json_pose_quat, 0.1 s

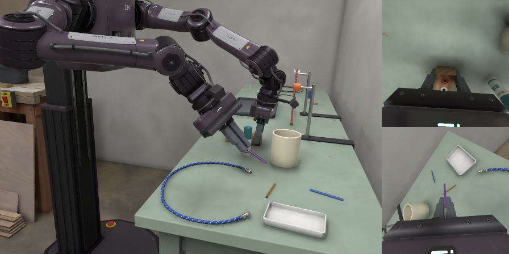R 607 -273 117, 67 9 -74, -47 -71 -52, 5. L 605 71 22, -14 0 -99, -2 -100 0, 45. Base. Camera 710 -1004 391, -29 91 -30, 95 31 2
{"right": {"position": [0.607, -0.273, 0.117], "rotation": [0.175, -0.870, 0.335, -0.317], "gripper": 0.005}, "left": {"position": [0.605, 0.071, 0.022], "rotation": [0.001, -0.997, 0.010, 0.072], "gripper": 0.045}, "base": [0.000, 0.000, 0.000]}

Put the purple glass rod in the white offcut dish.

{"right": {"position": [0.627, -0.299, 0.109], "rotation": [0.138, -0.886, 0.271, -0.350], "gripper": 0.004}, "left": {"rotation": [0.001, -0.997, 0.010, 0.073], "gripper": 0.035}}
